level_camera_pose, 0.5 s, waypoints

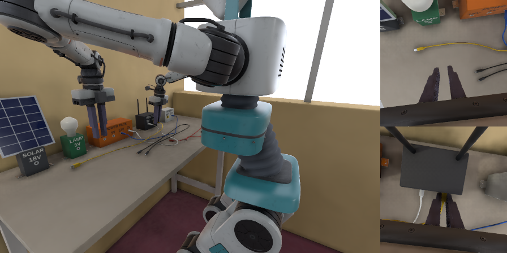R -206 309 1059, -15 99 8, 49 0 87, 11. L -334 231 615, 0 100 0, 49 0 87, 21. Base. Camera 352, 1 30 95, 100 -2 0
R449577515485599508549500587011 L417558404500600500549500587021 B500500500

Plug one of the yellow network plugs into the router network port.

R446577516482598510549500587000
